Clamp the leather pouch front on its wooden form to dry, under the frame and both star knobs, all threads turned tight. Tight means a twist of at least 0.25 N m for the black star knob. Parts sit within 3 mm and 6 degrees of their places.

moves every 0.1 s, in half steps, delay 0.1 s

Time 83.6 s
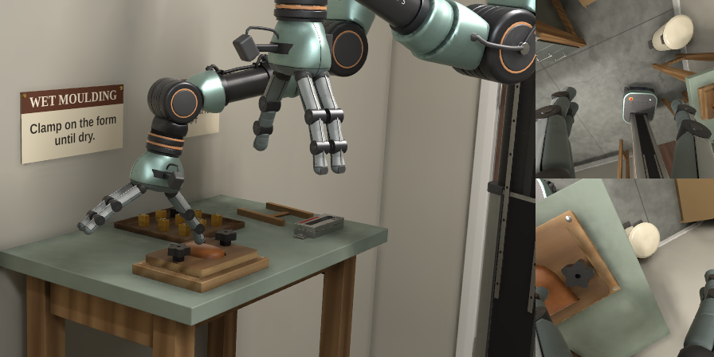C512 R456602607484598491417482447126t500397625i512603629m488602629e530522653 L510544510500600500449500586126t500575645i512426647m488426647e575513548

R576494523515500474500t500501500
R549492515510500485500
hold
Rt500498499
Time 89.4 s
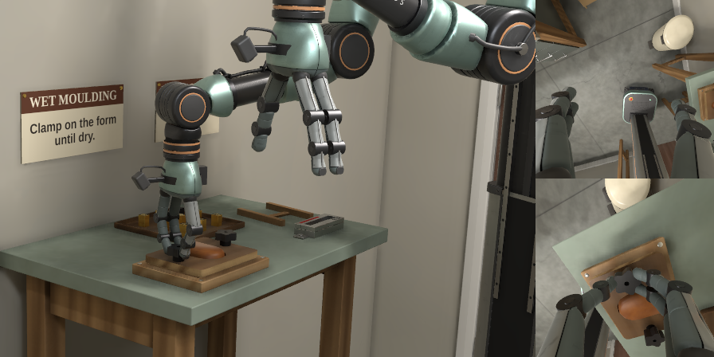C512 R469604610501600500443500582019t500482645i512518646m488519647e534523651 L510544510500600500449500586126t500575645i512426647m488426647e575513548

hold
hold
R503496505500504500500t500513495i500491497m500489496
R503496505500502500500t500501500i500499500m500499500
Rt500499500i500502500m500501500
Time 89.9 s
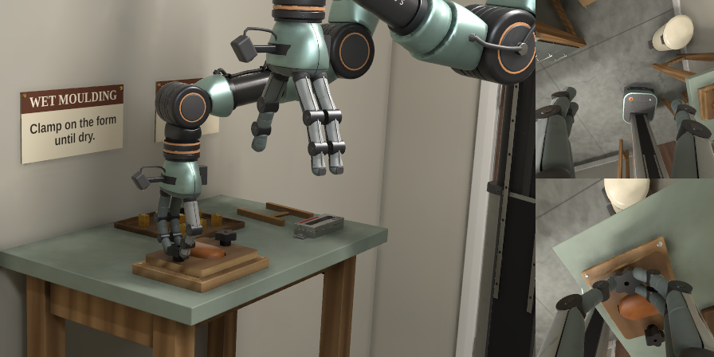C512 R469604610500600500443500582020t500482645i512518646m488519647e534523651 L510544510500600500449500586126t500575645i512426647m488426647e575513548

R504496503500502500500t500498500i500503500m500503500
Rt500497500i500504500m500504500
R505496504500500500500t500492500i500509500m500508500
R505494504t500482500i500519500m500515500
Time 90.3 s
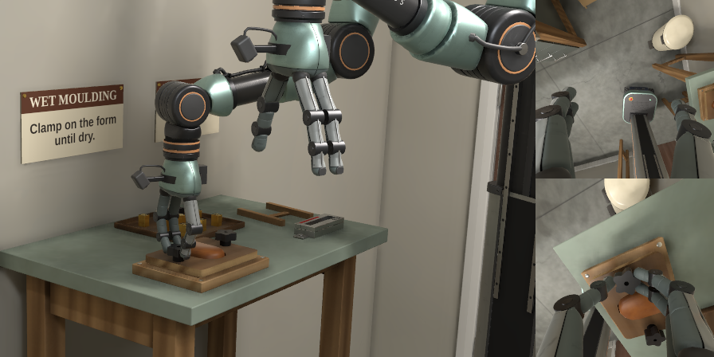C512 R469603610500600500444500583027t500478646i512521646m488523647e534523651 L510544510500600500449500586126t500575645i512426647m488426647e575513548

R504488503t500476500i500529499m500521500
R503466501t500474500i500531499m500525500
R506442503i500518499m500519499
R524424510i500507500
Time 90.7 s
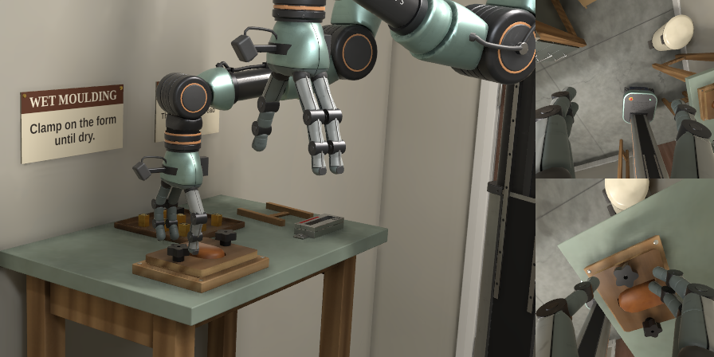C512 R469598610500600500443500582079t500452646i512551646m488546648e535524652 L510544510500600500449500586126t500575645i512426647m488426647e575513548

R542418518
R554418525
R561422529
R552436524
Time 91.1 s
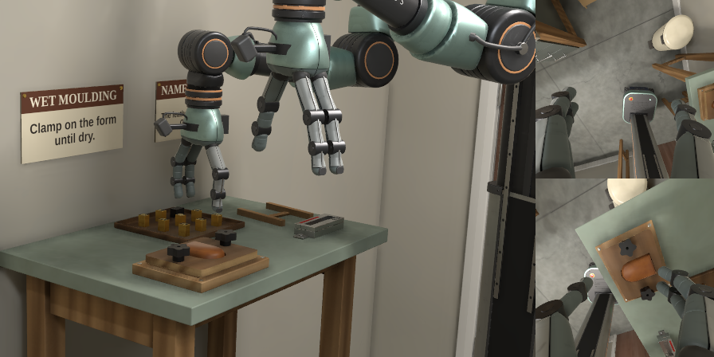C512 R478581615500600500444500583090t500446646i512553646m488553646e545527656 L510544510500600500449500586126t500575645i512426647m488426647e575513548

R539452518
R521476509
hold
hold
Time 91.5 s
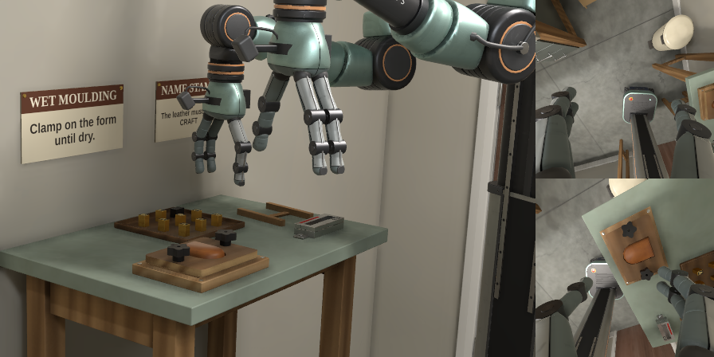C512 R485572618500600500443500582090t500446646i512553646m488553646e553528657 L510544510500600500449500586126t500575645i512426647m488426647e575512548

R501498502
hold
hold
hold
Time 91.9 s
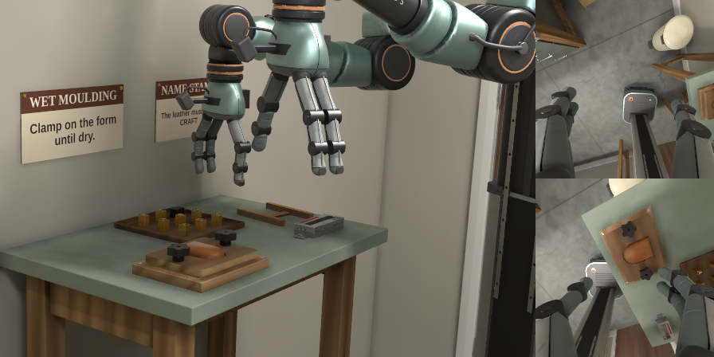C512 R485572618500600500443500582090t500446646i512553646m488553646e553528657 L510544510500600500449500586126t500575645i512426647m488426647e575513548

hold
hold
hold
hold
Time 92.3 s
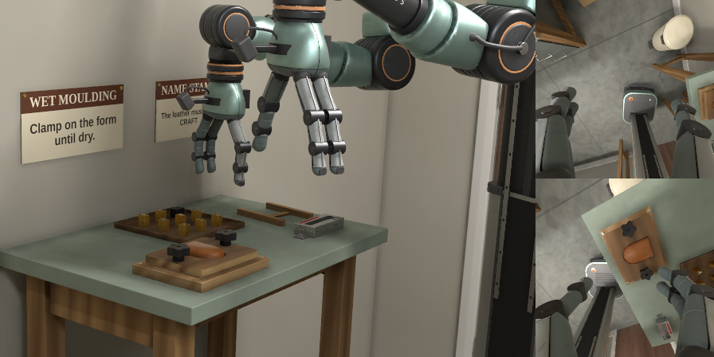C512 R485573618500600500443500582090t500446646i512553646m488553646e553528657 L510544510500600500449500586126t500575645i512426647m488426647e575513548

hold
hold
hold
hold
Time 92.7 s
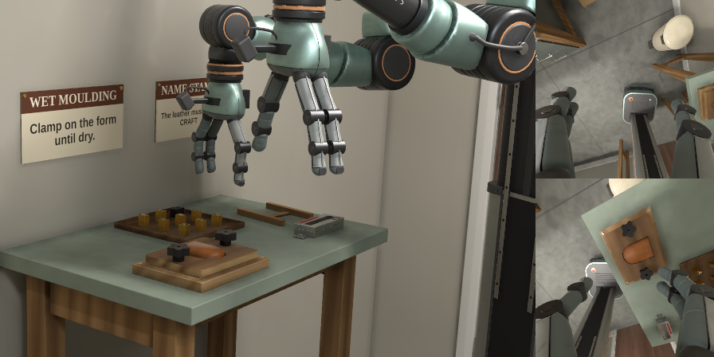C512 R485572618500600500443500582090t500446646i512553646m488553646e553528657 L510544510500600500449500586126t500575645i512426647m488426647e575513548

done
